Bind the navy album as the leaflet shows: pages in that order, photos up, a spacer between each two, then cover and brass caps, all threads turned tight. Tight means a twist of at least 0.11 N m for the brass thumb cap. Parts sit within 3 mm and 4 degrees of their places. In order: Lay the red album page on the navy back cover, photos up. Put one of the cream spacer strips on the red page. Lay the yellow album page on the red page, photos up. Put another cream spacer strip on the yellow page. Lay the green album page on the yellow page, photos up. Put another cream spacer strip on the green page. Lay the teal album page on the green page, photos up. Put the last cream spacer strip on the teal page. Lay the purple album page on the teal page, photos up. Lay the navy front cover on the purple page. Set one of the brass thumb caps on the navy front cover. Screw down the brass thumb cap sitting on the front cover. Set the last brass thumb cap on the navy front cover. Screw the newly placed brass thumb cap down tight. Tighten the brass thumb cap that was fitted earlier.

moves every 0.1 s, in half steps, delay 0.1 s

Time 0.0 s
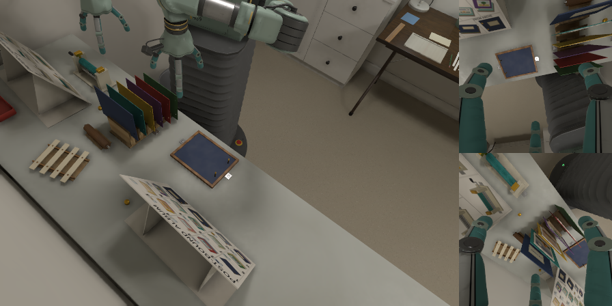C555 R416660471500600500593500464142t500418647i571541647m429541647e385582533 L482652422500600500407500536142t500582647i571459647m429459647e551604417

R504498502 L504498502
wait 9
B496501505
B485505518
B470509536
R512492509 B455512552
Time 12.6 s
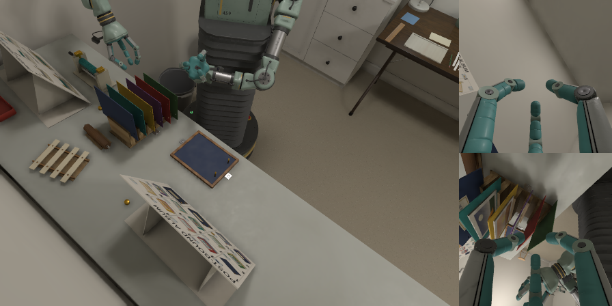C555 R430695480544583464564499577040t500472647i524514647m476514647e389635569 L493672456494429429546435561040t500528647i524486647m476486647e567710492

R506508498496496498500 L500546456528524505500
R506506498 L502534468520518503500
L501518482512512503500
R504500502498498500500
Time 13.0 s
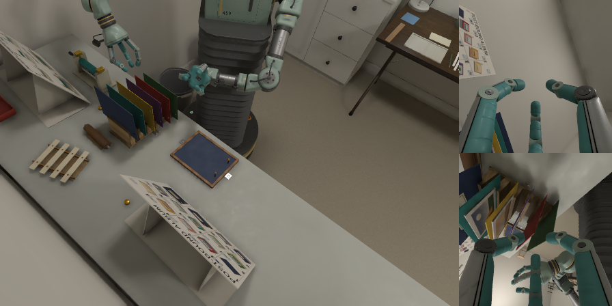C555 R431696479545581464563500578040t500472647i524514647m476514647e389636568 L493681448485441420556429542040t500528647i524486647m476486647e571706488

hold
hold
hold
hold
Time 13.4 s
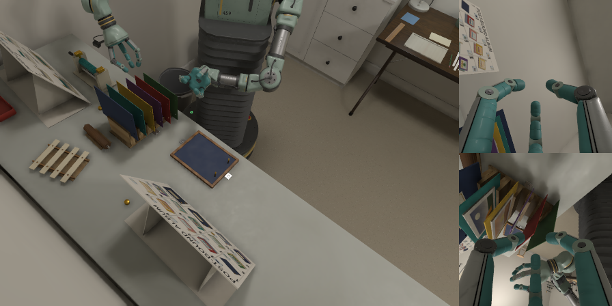C555 R431697479546581463562501579040t500472647i524514647m476514647e388636568 L493682447483443419557428539040t500528647i524486647m476486647e572705487

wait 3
L502496502
hold
hold
R504502500t500505500i496497500m504497500
R506506496
R510514492500500502500t500505500
R513520489t500505500i496498500m504498500
R517526487t500505500i496498500m504498500
